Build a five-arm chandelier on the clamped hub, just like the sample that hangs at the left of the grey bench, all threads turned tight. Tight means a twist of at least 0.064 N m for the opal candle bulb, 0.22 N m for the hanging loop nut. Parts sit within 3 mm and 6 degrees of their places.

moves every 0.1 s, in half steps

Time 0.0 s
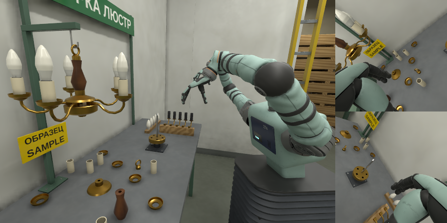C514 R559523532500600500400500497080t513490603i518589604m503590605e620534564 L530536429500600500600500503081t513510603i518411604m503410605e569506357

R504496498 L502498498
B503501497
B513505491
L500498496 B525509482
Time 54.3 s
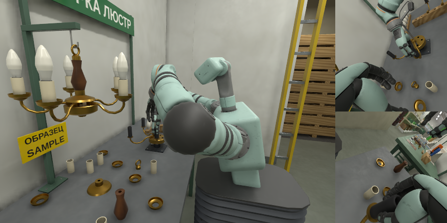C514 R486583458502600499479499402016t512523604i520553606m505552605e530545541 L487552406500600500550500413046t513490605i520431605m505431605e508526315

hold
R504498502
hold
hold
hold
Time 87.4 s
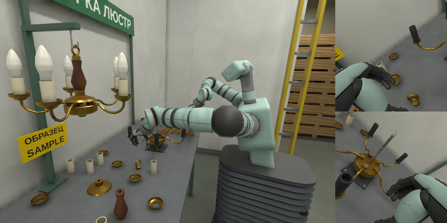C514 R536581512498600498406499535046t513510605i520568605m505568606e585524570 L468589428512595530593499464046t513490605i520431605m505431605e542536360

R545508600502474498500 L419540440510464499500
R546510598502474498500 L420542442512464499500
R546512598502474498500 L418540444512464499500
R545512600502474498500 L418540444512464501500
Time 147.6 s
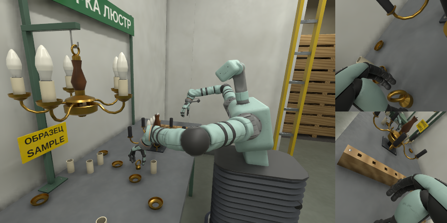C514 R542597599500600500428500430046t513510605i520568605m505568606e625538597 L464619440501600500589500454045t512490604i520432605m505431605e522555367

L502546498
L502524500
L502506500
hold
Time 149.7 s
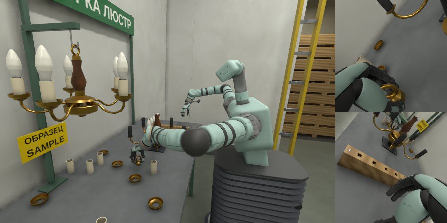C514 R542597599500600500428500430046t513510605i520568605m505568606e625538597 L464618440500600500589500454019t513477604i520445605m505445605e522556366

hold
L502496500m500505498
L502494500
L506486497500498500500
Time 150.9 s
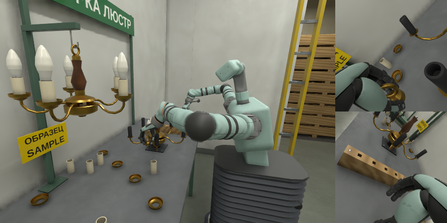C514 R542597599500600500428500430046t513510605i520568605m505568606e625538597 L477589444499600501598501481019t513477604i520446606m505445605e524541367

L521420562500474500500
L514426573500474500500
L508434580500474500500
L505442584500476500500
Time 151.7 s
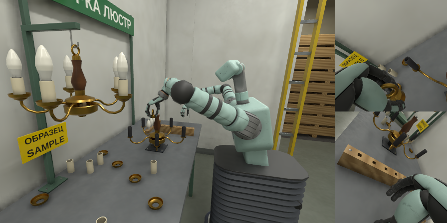C514 R542597600500600500428500430046t513510605i520568605m505568606e626538597 L481564480499600500598501520019t513477604i520446606m505445605e515521410

L520480590502478502500
L520486576500480502500
L518490560500484502500
L514494539502488502500
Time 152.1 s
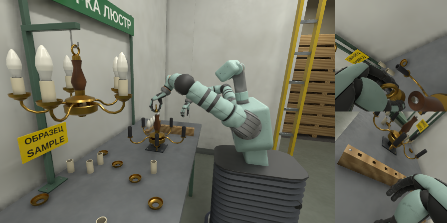C514 R542597600500600500428500430046t513510605i520568605m505568606e626538597 L484562498498600500594502535019t513477604i520446606m505445605e520516431

L510496521
L505496508502498502500
hold
hold
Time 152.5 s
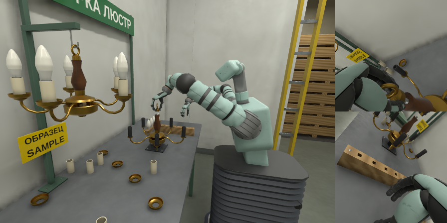C514 R542597599500600500428500430046t513510605i520568605m505568606e626538597 L485561501497600501592502538019t513477604i520446606m505445605e521516435

hold
hold
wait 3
L501500494
L503506494502500502500
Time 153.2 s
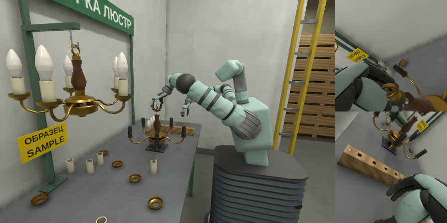C514 R542597600500600500428500430046t513510605i520568605m505568606e626538597 L485562501497600501592502538019t513477604i520446606m505445605e521516435

L504512496
L502514496
L502514498
L502512498
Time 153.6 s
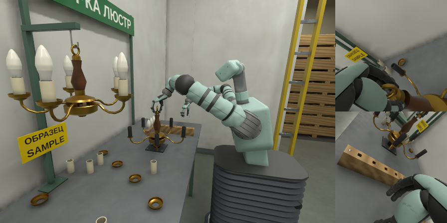C514 R542597600500600500428500430046t513510605i520568605m505568606e626538597 L485566501497600502592502538019t514477604i520446606m505445605e520517434

hold
Lt499490497m500504499
hold
hold
L502500496500510498500t499485495i499507497m500506498
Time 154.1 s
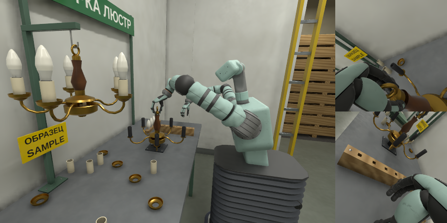C514 R542597600500600500428500430046t513510605i520568605m505568606e626538597 L485566501497600502593502537018t514476604i520446606m505445605e520518434

L502500496498520498500t500480493i499510496m500508497
L501498494498526496500t500480493m500509497
L502498496498530496500t500479493i499511497m500510497
L502498496498534498500e479528476
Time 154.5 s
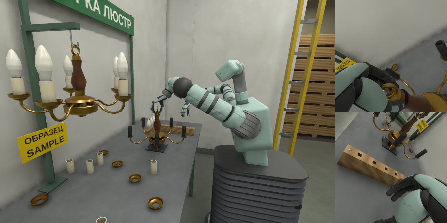C514 R542597600500600500428500430046t513510605i520568605m505568606e626538597 L485566501499600500599501517017t514476604i521446605m506446605e517520430

L502498496500540498500t500479492m499510496
L502498496500564496500t500480493
L504498496500590498500t499482494i498509497m499509497
L502498496500602500500t499483494
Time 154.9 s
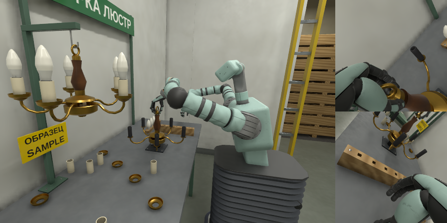C514 R542597600500600500428500430046t513510605i520568605m505568606e626538597 L485566501500600499593500464017t514475604i521446605m505445605e511530420

L501498494500604500500t499484495i498508497m500508497
L501498494502602500500t499485495
L502498496502602498500t498486496i498508498
L502498496500604498500
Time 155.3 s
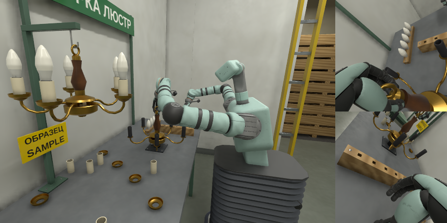C514 R542597600500600500428500430046t513510605i520568605m505568606e626538597 L485566501500600499541499409017t514475604i520446605m504445605e507545411

L502498496502604500500t499484495i499509498
L502498496502604500500
L502498496500602500500t499488496i499506498m500506498
L502498498500602500500t500496499i499502499m500502499
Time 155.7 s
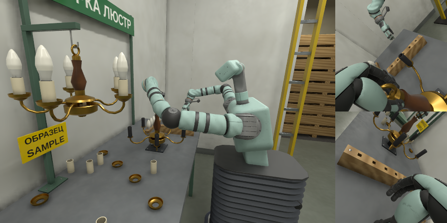C514 R542597600500600500428500430046t513510605i520568605m505568606e626538597 L485566501500600500465499406017t513475604i520446605m504445605e506552419

L502498498500596500500t500501500i499499500m500499500
L502498498500558500500t500501500i500498500
L504498498500512500500t499502500i500498500m500498500
L502498496498462500500t499502500i500497500m500497500
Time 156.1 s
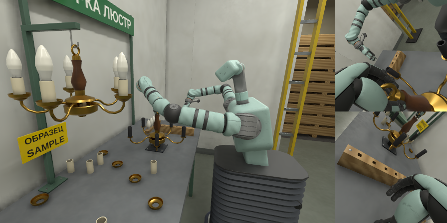C514 R542597600500600500428500430046t513510605i520568605m505568606e626538597 L486566501500600500439500421023t514479605i520444605m504443605e508550431

L502498496498424500500t499505500i500494500m500494500
L502498496500408502500t499505500m501496500e489518431
L502496496500404502500i500497500
L504496498502404500500t499501500
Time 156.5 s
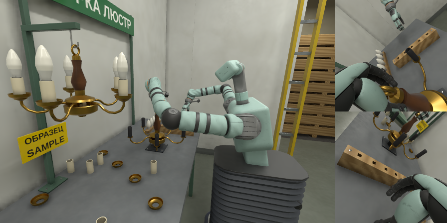C514 R542597599500600500428500430046t513510605i520568605m505568606e626538597 L485566501500600498503498400032t513483605i520439605m505439605e506552416

L504496500502406500500
L502496498502406500500
L502496498502406500500
L502496498500406500500
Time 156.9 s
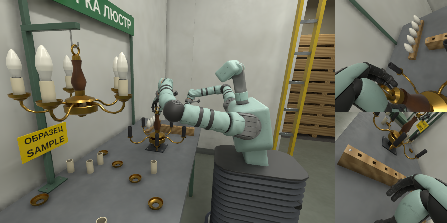C514 R542597600500600500428500430046t513510605i520568605m505568606e626538597 L485567501501600499568499427032t513483605i520439605m505439605e507542411

L502496498500406500500
L502496498500404502500
L504496498500404502500
L504496498500404500500
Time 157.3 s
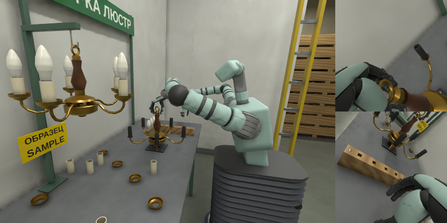C514 R542597600500600500428500430046t513510605i520568605m505568606e626538597 L485567501501600500600499490031t513483605i520439605m505439605e512527421

L502496498500406500500t500497500i500503500m500503500
L502496498498406500500t500495500i500505500m500505500
L504494498498412500500t500495500i500505500m500505500
L504494498500444502500t500495500i500505500m500505500
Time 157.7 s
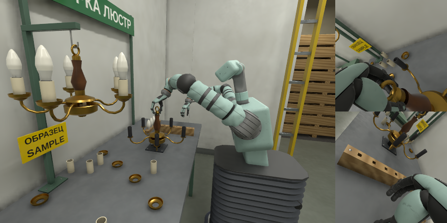C514 R542597600500600500428500430046t513510605i520568605m505568606e626538597 L485566501500600500585500553023t513479605i520443605m505443605e522516439

L504496498500488500500t500498500i500502500m500502500
L502498496500538498500t501494498i500503499m500503499e473522471
L502498496500576500500t501486495i499508497m500506497
L502498496500592500500t502478492i498512496m500510496
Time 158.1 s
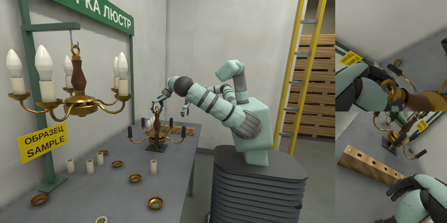C514 R542597599500600500428500430046t513510605i520568605m505568606e626538597 L485566501500600500598500521018t514476604i520444605m505446604e518519433

L502498498500596500500
L502496498502596500500i498512497
L504496498502594500500t501480493
L504496498500594500500
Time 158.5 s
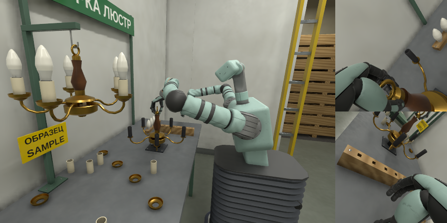C514 R542597599500600500428500430046t513510605i520568605m505568606e626538597 L485566501500600499587500452018t513475604i520444605m505445605e510533417

L504496498500596498500
L504498498500596498500
L504498498502596498500t501482494e488568497
L504496498502596498500
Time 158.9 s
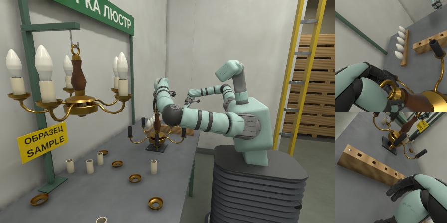C514 R542597600500600500428500430046t513510605i520568605m505568606e626538597 L485566501500600499533499406017t513475604i520444606m505445605e506547411

L504496498500596500500t501483494i498511496
L504496498500594500500t501484495i498510497m500509497
L504496498500594500500t501488497i499508498m500506498
L506498497500596500500t500496499i500502499m500502499
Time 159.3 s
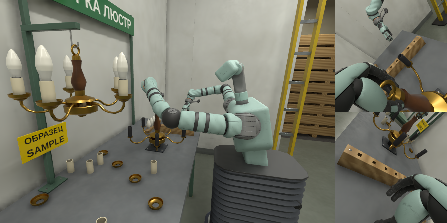C514 R542597600500600500428500430046t513510605i520568605m505568606e626538597 L485566501500600500462500407018t512476604i520445605m505445605e506552420

L506496495500588500500t501500500i500499500m500499500
L506496495500554502500t501501500i500498500m500499500
L504498496500518502500t501501500i500497501m500499500
Lt500501499i500497500m500498499
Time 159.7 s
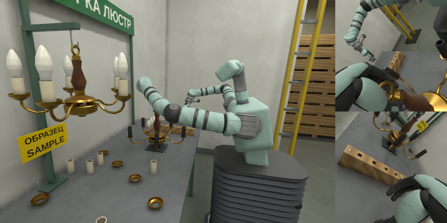C514 R542597599500600500428500430046t513510605i520568605m505568606e626538597 L485566501500600501434501425023t513478604i520442606m505443605e508550431

Lt500504500i500495500m500494500
Lt500505500
L502498498498498500500m500497500
L502496498498468500500
